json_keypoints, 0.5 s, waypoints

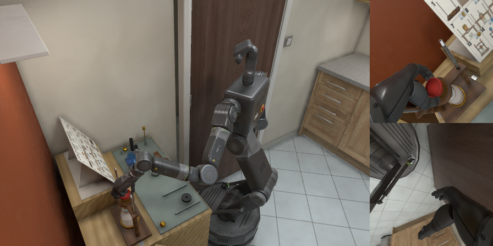R 91 -197 717, -81 -41 -42, 54 -26 -80, 96, tips 15 -12 123, 21 106 124, 4 106 125, -13 107 122, -28 104 102. L 260 749 1019, 0 2 -100, -66 -75 -1, 49, tips 14 -14 124, 24 -79 125, 6 -78 125, -10 -43 56, -22 -42 51. Base. Camera -422 1314 2055, 42 -68 -59, -85 -53 0
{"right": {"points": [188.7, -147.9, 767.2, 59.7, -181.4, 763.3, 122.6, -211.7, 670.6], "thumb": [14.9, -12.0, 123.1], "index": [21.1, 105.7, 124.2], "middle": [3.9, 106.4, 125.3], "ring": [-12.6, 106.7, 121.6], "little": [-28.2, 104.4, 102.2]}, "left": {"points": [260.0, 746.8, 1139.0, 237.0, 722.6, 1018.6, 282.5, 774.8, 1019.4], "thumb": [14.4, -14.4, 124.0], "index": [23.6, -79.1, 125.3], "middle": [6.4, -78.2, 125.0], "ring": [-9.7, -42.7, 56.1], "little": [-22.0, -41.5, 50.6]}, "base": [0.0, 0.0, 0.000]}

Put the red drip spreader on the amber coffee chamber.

{"right": {"points": [189.0, -147.8, 767.2, 60.0, -181.3, 763.4, 122.8, -211.5, 670.6]}, "left": {"points": [259.7, 745.8, 1156.8, 233.1, 717.4, 1036.4, 285.6, 777.7, 1037.1], "thumb": [14.7, -7.4, 124.1], "index": [23.8, -86.1, 125.5], "middle": [6.4, -85.6, 125.1], "ring": [-9.8, -42.3, 57.1], "little": [-21.9, -41.0, 52.0]}}
